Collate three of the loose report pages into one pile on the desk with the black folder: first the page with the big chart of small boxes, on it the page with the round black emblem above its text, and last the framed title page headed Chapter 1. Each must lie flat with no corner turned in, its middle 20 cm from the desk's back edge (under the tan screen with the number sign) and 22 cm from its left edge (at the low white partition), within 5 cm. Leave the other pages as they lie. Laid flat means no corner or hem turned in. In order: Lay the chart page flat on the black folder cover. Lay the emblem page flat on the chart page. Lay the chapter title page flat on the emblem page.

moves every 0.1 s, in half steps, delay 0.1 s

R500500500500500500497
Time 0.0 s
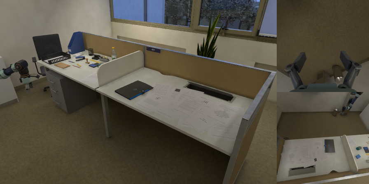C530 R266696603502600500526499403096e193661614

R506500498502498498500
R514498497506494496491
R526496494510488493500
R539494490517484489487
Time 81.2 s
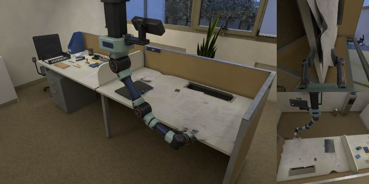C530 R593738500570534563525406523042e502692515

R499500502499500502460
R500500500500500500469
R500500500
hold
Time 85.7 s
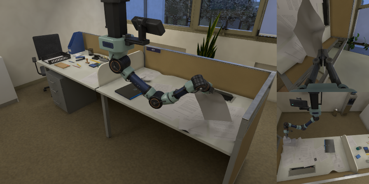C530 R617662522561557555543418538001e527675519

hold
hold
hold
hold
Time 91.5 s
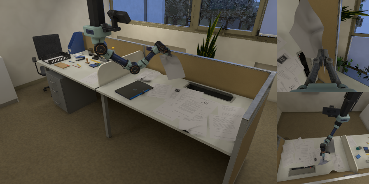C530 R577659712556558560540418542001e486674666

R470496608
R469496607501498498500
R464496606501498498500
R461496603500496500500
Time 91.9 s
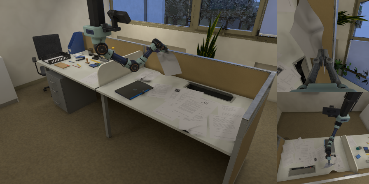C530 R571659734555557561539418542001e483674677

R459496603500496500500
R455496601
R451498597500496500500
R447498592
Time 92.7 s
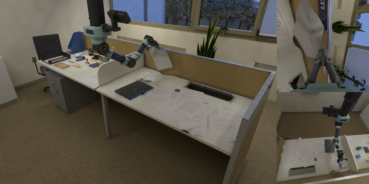C530 R551659772552558563537419545001e473672698

R447514570499496502500
R445516566
R448516563497496500500
R448518563497496500500
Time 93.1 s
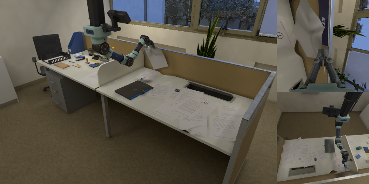C530 R540662787550559563537419547001e467671705

R454516555
R456516550499498502500
R467514537499498502500
R477508528
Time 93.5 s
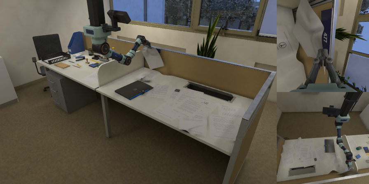C530 R532665797549560563537420548001e463670710

R489504514500498500500
hold
hold
hold
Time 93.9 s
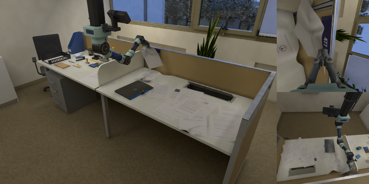C530 R530666799548560564536420548001e462670710

hold
hold
hold
hold
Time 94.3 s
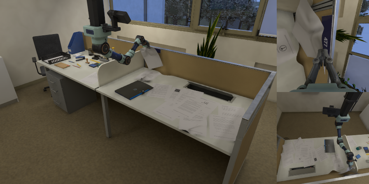C530 R530666799548560564536420548001e462670710

R494506485500496500500
R491512470499492502500
R490520453499488502500
R489522444499488502500
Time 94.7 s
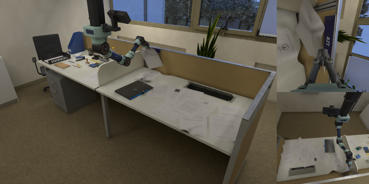C530 R529668794545561566534420550001e462675706

R487526440499486502500
R487530437499484502500
R490534437499482502500
R490536437499484502500
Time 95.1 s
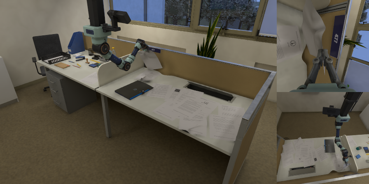C530 R526674781537561570529421554001e461684697

R488540436500484500500
R488544436501484498500
R487550434503484500500
R487554434506486499500
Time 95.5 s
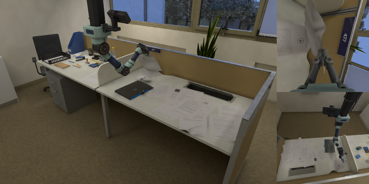C530 R523682768530560574523420556001e457692686

R490556437507488498500
R490558440507490498500
R492560444507490498500
R491564448507492498500
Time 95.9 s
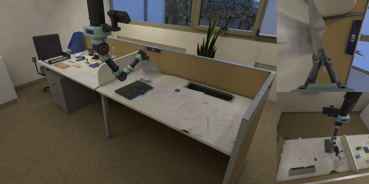C530 R521694756525556579517417553001e450700674

R491568448508494496500
R490566453510496498500
R492566457510496498500
R492564462508496496500
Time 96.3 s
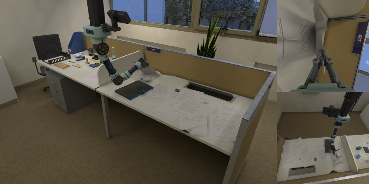C530 R519708746523550583514414549001e441705665

R494562466508498496500
R496560471508500499500
R496560473510500498500
R495556475510500498500
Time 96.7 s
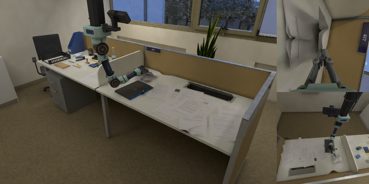C530 R517721739523545587512410543001e435708660

R495550478507502498500
R497540482504502498500
R498522490
R500506497
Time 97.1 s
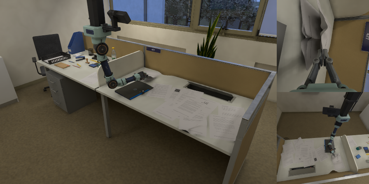C530 R516729736524541588511409540001e431708658

R500500500500500500500
hold
R500500500
R502502501
R504504501503498500513
hold
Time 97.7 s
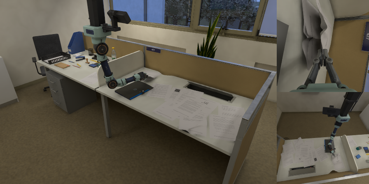C530 R517729736524541588511409539001e432708658

hold
hold
R498500499
R496500486
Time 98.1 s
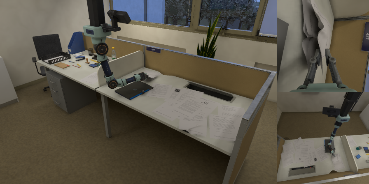C530 R517729736523540589510408539014e432708658

R493500471
R489500460
R489498457
R489492454
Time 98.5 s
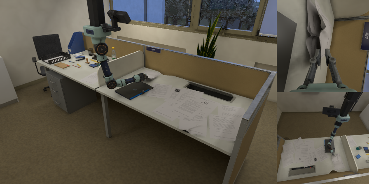C530 R515729729523540589510408539014e428709655

R488484451
R488460451
R491436454
R507428448502506507500
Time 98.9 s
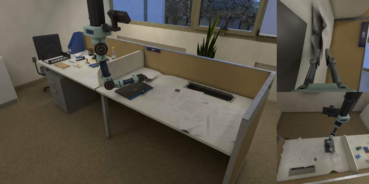C530 R513723719523540589510408539014e424709653

R523434441507514514500
R540456437510520519500
R550480440511524522497
R555496439512528526500
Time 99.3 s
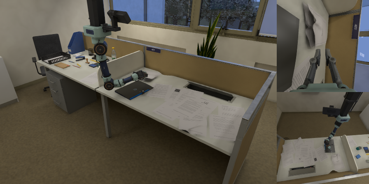C530 R516713709528539588520408534014e426709653

R554498441512528526500
R551500436512528526500
R551500433511528525500
R547500430511528525500
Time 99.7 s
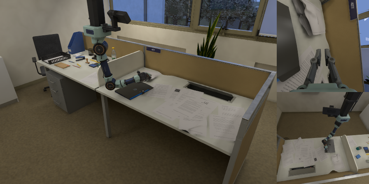C530 R528712694539537585545412517011e432708651

R546500429511528525503
R543500426511528525503
R541500425511528525503
R538500423512530526503
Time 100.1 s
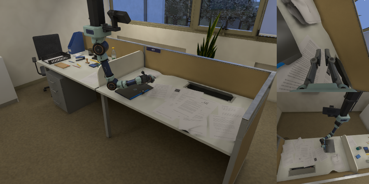C530 R537712679548537579561421500011e437707647

R534502422511528525497
R531502419511528525500
R529500418511528525500
R526500415511528525500
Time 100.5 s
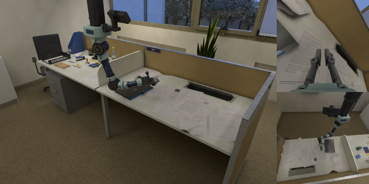C530 R544712662556540572572434480007e441706643

R523500413511528525500
R520502413511528525500
R519502412511528525500
R514500411511528525503
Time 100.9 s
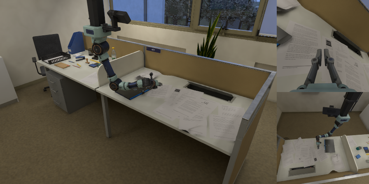C530 R548712644562544564577450460007e445704638

R510500410511528525503
R506500409511528525503
R504502407511528525496
R501502408511528525500
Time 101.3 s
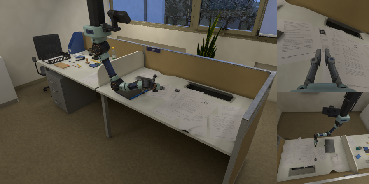C530 R550712625566550556574468441011e449701631

R497502407511528525492
R492500403511528527500
R490500409511526525500
R488500415509524523500
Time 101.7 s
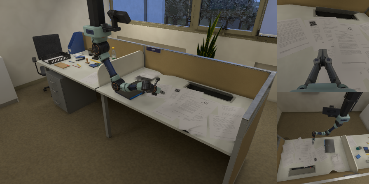C530 R549713607567557549567484427000e452698625

R486502423509522520500
R489500444506516515500
R492500462504512511500
R495500481
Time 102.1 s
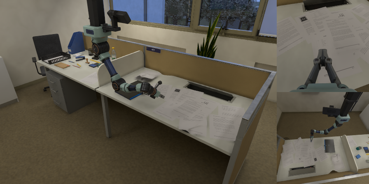C530 R546713591565563543555499417000e454693617

hold
hold
hold
hold
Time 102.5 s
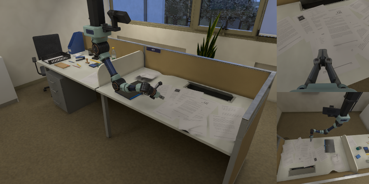C530 R546713589565564542554501416000e454693616

B501500500
B507498500
B517495500
B529492500
B540490500
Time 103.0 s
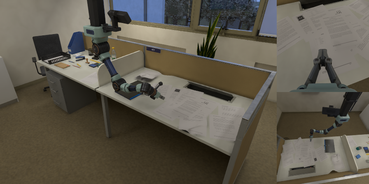C530 R548713586565564542554501416000e457693611

R503500497 B550487500
B557485500
B563483500
B566482500
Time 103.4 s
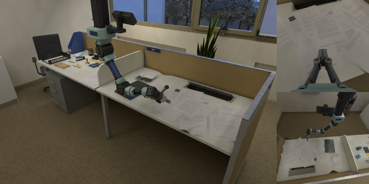C530 R560713568565564541554500416000e470693592

B565482500
B564483500
B558485500
B553486500
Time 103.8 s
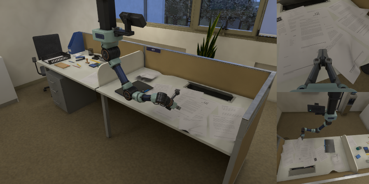C530 R575713544565564542554500416000e485693569

B543488500
B533491500
B520495500
hold
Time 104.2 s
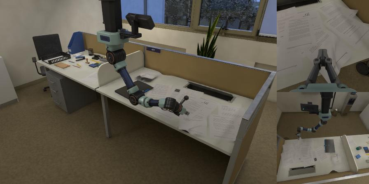C530 R585713529565564542554500416000e494693556

hold
hold
R500514500 B501500500
R503532497
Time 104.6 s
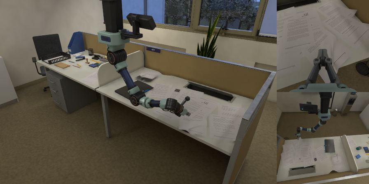C530 R585713529565564542554501416000e494693556

R501554496
R500566497
R500570497
R500566497497502500500
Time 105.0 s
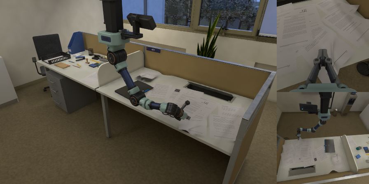C530 R586725528565564542554501416000e493694557

R500556497
R497550500
R500538500
R500532500
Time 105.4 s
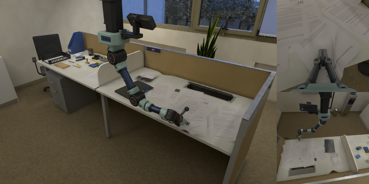C530 R586736528565564541554500416000e493694557

R500518500
hold
R502504510
R505504519
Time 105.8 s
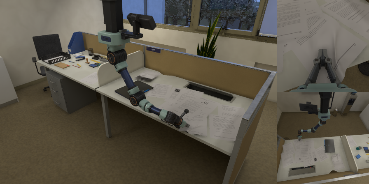C530 R586739528565564541553500415000e493694557

R507504529
R509504533
R510504532
R512504533
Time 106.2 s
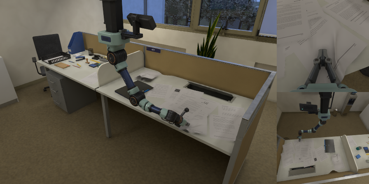C530 R588739533565564540553499415000e493696560

R509504533
R509504533
R509504530
R507504526
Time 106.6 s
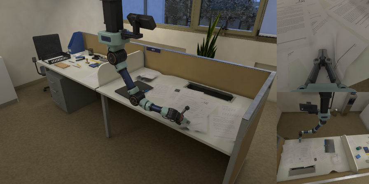C530 R590739539565564540553499415000e493697564

R503504518
R501502508
R499492502
R499478502502500501510
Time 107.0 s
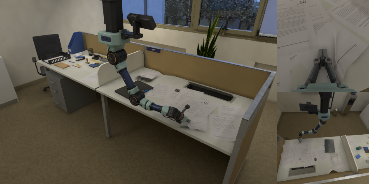C530 R591738542565564540553500415000e492698565

R497460497502500501507
R494448495500500500524
R482440487
R471442481500500500540
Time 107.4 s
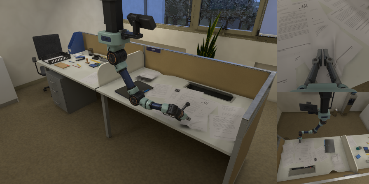C530 R590730541565565540553500415007e492698565

R464446475500498500535
R464454475500498500533
R470464480
R477474486503500500500
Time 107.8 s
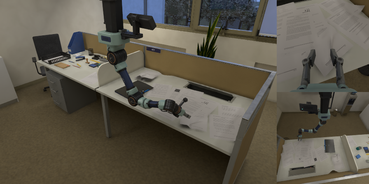C530 R583719537565565540553499415057e489698563

R489486494
hold
R500500500
hold
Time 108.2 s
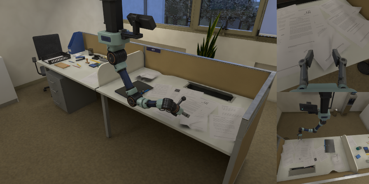C530 R581717536565564541553500415057e489698562

hold
hold
hold
hold
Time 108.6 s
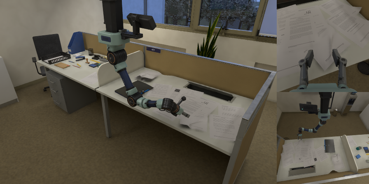C530 R581717535565564541553500415057e489698562

hold
hold
hold
hold
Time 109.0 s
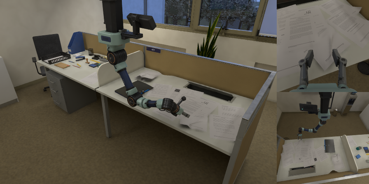C530 R581717535565564541553500415057e489698562

done
